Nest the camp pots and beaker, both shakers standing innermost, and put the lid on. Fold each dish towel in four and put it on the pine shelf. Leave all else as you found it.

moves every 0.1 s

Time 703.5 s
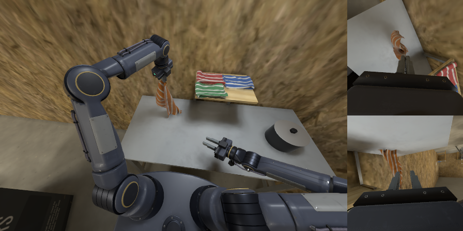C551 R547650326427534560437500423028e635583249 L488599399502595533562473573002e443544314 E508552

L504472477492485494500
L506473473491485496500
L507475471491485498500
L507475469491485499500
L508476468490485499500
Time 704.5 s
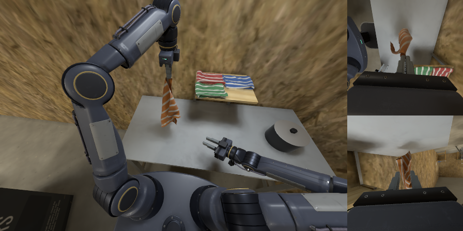C551 R547650326427534560437500423028e635583249 L496575371500600504517496598002e451539307 E508552

L511488471496492500500
L511491472498494500500
L511494474499495500500
L510495477500496499500
L508497482500497500500
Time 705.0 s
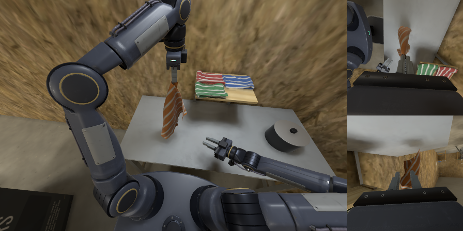C551 R547650327427534560437500423028e635583249 L503571357500600501505499600002e451535302 E508552

L504498488500498500500
L502498494
hold
hold
hold
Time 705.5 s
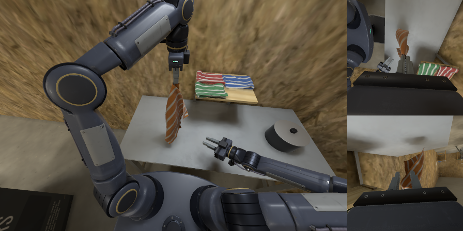C551 R547650327427534560437500423028e635583249 L504570355500600500504500600002e451534301 E508552

L498500499
hold
hold
hold
hold
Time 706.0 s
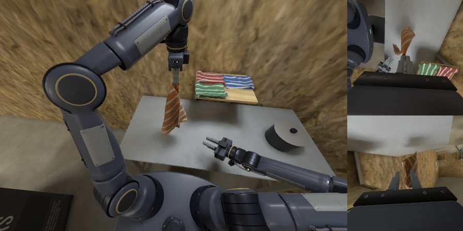C551 R547650327427534560437500423028e635583249 L504570355500600500504500600002e451534301 E508552

hold
hold
hold
hold
hold
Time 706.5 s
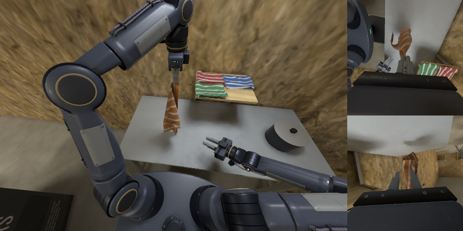C551 R547650327427534560437500423028e635583249 L504570355500600500504500600002e451534301 E508552

hold
hold
hold
hold
hold
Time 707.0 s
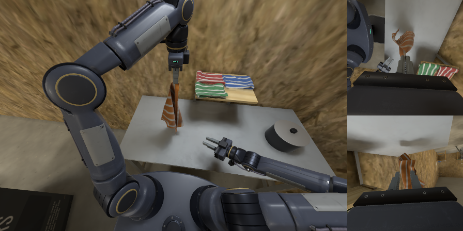C551 R547650327427534560437500423028e635583249 L504570355500600500504500600002e451534301 E508552

hold
hold
hold
hold
hold
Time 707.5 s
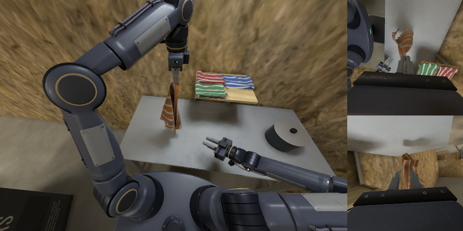C551 R547650327427534560437500423028e635583249 L504570355500600500504500600002e451534301 E508552

hold
hold
hold
hold
hold
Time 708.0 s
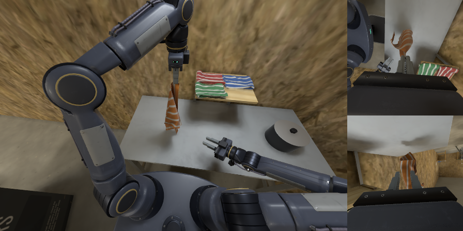C551 R547650327427534560437500423028e635583249 L504570355500600500504500600002e451534301 E508552

hold
hold
hold
hold
hold
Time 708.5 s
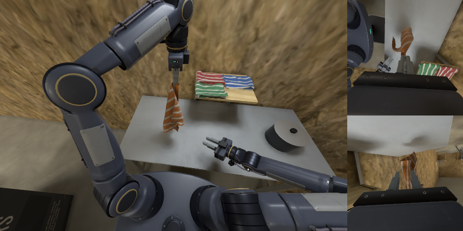C551 R547650327427534560437500423028e635583249 L504570355500600500504500600002e451534301 E508552

hold
hold
hold
hold
hold
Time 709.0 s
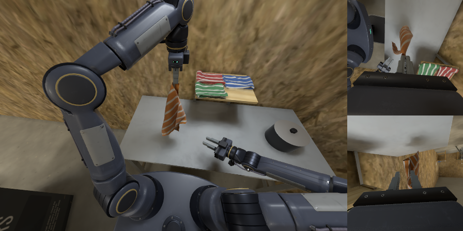C551 R547650327427534560437500423028e635583249 L504570355500600500504500600002e451534301 E508552

hold
hold
hold
hold
hold
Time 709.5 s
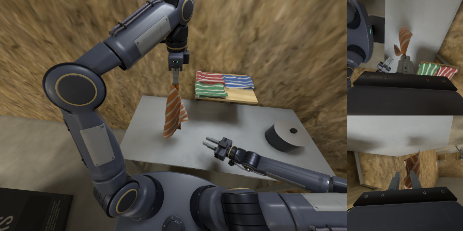C551 R547650327427534560437500423028e635583249 L504570355500600500504500600002e451534301 E508552

hold
hold
hold
hold
hold
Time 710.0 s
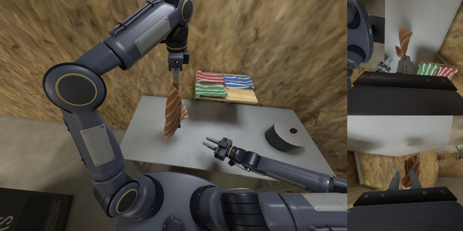C551 R547650327427534560437500423028e635583249 L504570355500600500504500600002e451534301 E508552

hold
hold
hold
hold
hold
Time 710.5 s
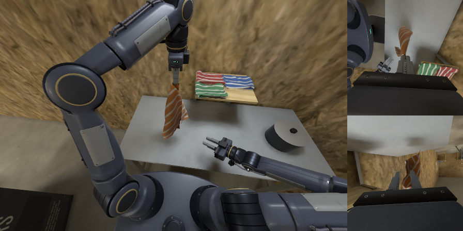C551 R547650327427534560437500423028e635583249 L504570355500600500504500600002e451534301 E508552

hold
hold
hold
hold
hold
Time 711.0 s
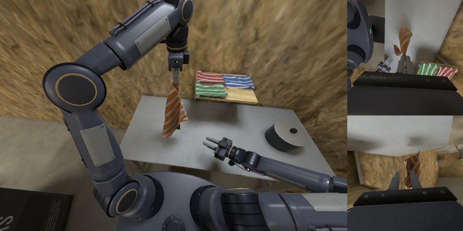C551 R547650327427534560437500423028e635583249 L504570355500600500504500600002e451534301 E508552

hold
hold
hold
hold
hold
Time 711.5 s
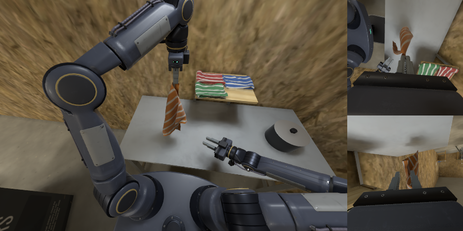C551 R547650327427534560437500423028e635583249 L504570355500600500504500600002e451534301 E508552

hold
hold
hold
hold
hold
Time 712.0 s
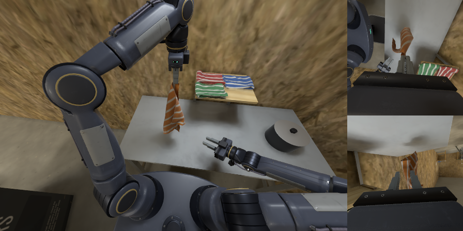C551 R547650327427534560437500423028e635583249 L504570355500600500504500600002e451534301 E508552

hold
hold
hold
hold
hold
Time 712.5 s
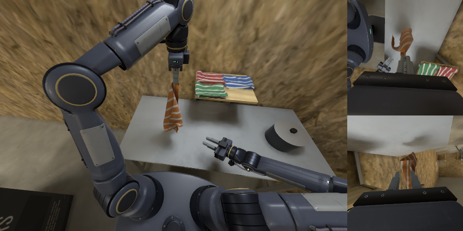C551 R547650327427534560437500423028e635583249 L504570355500600500504500600002e451534301 E508552

hold
hold
hold
hold
hold
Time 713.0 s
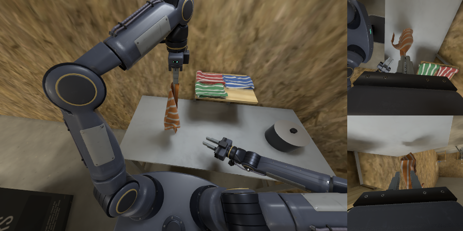C551 R547650327427534560437500423028e635583249 L504570355500600500504500600002e451534301 E508552

hold
hold
hold
hold
hold
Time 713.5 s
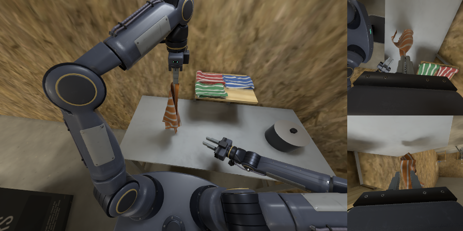C551 R547650327427534560437500423028e635583249 L504570355500600500504500600002e451534301 E508552

hold
hold
hold
hold
hold
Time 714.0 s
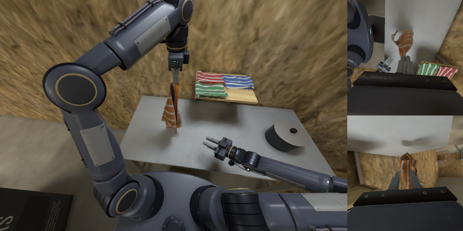C551 R547650327427534560437500423028e635583249 L504570355500600500504500600002e451534301 E508552

hold
hold
hold
hold
hold
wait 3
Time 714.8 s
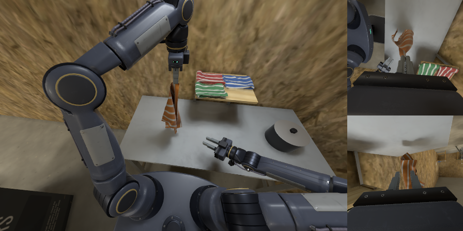C551 R547650327427534560437500423028e635583249 L504570355500600500504500600002e451534301 E508552

hold
hold
hold
hold
hold
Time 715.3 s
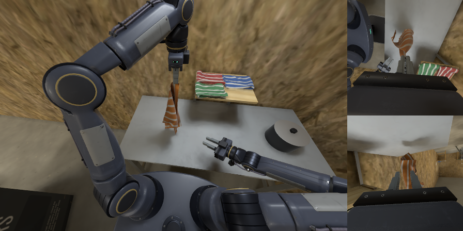C551 R547650327427534560437500423028e635583249 L504570355500600500504500600002e451534301 E508552

hold
hold
hold
hold
hold
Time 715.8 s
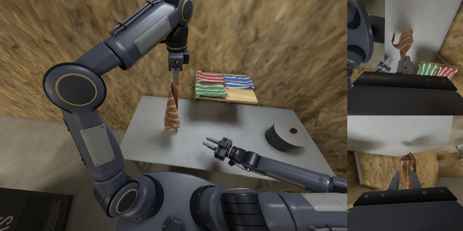C551 R547650327427534560437500423028e635583249 L504570355500600500504500600002e451534301 E508552

hold
hold
hold
hold
hold
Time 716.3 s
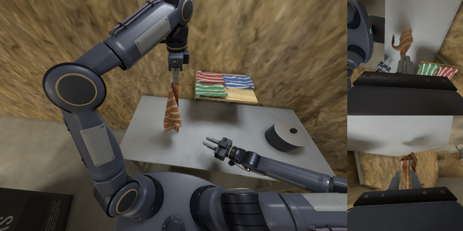C551 R547650327427534560437500423028e635583249 L504570355500600500504500600002e451534301 E508552

hold
hold
hold
hold
hold
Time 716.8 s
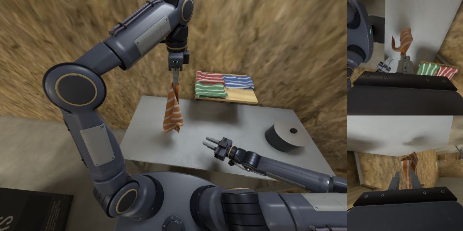C551 R547650327427534560437500423028e635583249 L504570355500600500504500600002e451534301 E508552

hold
hold
hold
hold
hold
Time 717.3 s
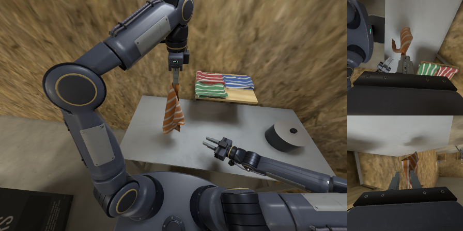C551 R547650327427534560437500423028e635583249 L504570355500600500504500600002e451534301 E508552

hold
hold
hold
hold
hold
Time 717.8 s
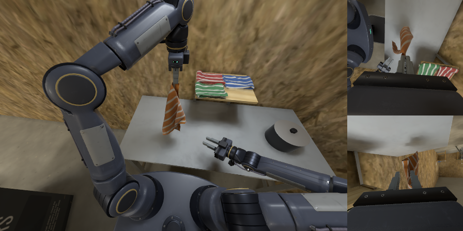C551 R547650327427534560437500423028e635583249 L504570355500600500504500600002e451534301 E508552

hold
hold
hold
hold
hold
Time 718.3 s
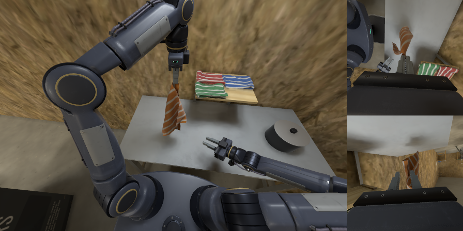C551 R547650327427534560437500423028e635583249 L504570355500600500504500600002e451534301 E508552

hold
hold
hold
hold
hold
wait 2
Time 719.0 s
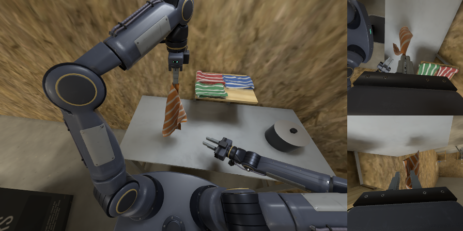C551 R547650327427534560437500423028e635583249 L504570355500600500504500600002e451534301 E508552

R497500502500499500500 L499499499500484500500
R494501505499498501500e502505511 L499499499500469500500e501499500
R489502511498496503500e501506523 L499499499500462500500
R484503515497494504500e500508532 L498500499500467500500
R480505520496492505500e498509540 L499500499500479499500
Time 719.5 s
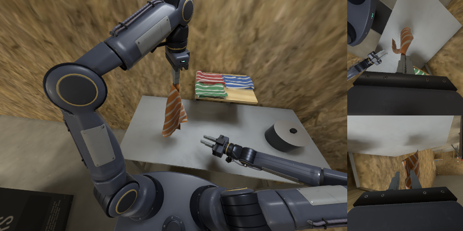C551 R544651330424533556440497420028e636585257 L504570355500600500465500594002e452534300 E508552

R479505522495491506503e493506546
R479505522495491506500e488500549
R478504521496492505500
R478505519496493504500
R479506517497494503500
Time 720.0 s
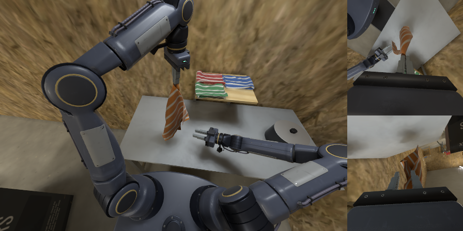C551 R532654342413529540454484412031e630588280 L504571355501600500454500589002e452534299 E508552

R480505513498497502500
R479505510
R482504507500500500500
R483504506
R488503504
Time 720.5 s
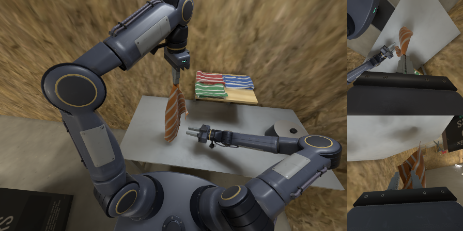C551 R523657347411528536458481411031e627595290 L504571354501600500454500589002e452534299 E508552

R492502502
hold
hold
hold
hold
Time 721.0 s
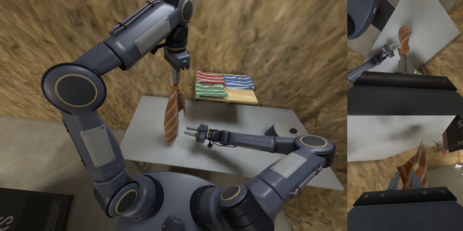C551 R521658348411528537458481411031e627597291 L504571354501600500454500589002e452534299 E508552

hold
hold
hold
hold
hold
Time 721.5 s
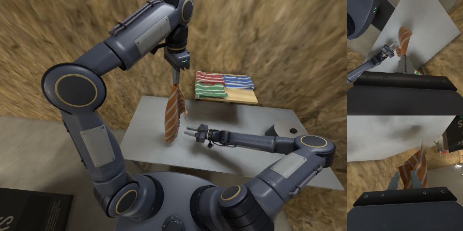C551 R521657348411528537458481411031e627597291 L504571354501600500454500589002e452534299 E508552

hold
hold
hold
hold
hold
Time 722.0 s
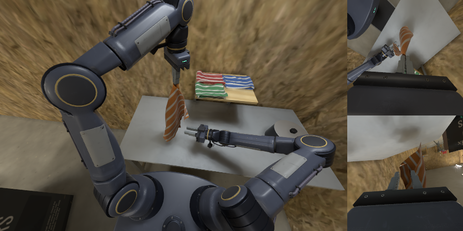C551 R521657348411528537458481411031e627597291 L504571354501600500454500589002e452534299 E508552

hold
hold
hold
hold
hold
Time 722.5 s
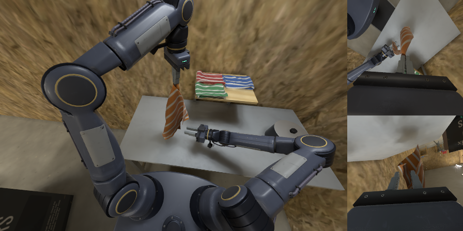C551 R521657348411528537458481411031e627597291 L504571354501600500454500589002e452534299 E508552

hold
hold
hold
hold
hold
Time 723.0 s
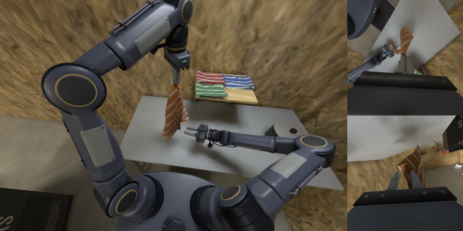C551 R521657348411528537458481411031e627597291 L504571354501600500454500589002e452534299 E508552

hold
hold
hold
hold
hold
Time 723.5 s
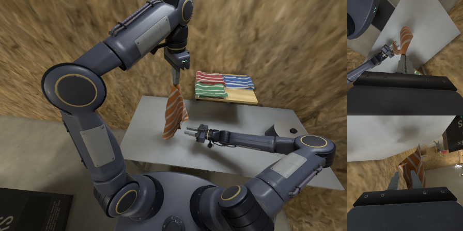C551 R521657348411528537458481411031e627597291 L504571354501600500454500589002e452534299 E508552

hold
hold
hold
hold
hold
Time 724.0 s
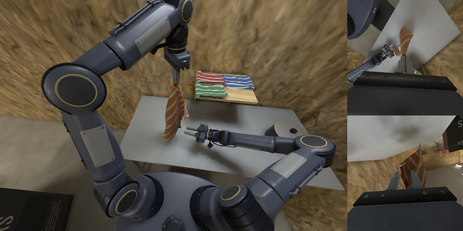C551 R521657348411528537458481411031e627597291 L504571354501600500454500589002e452534299 E508552

hold
hold
hold
hold
hold
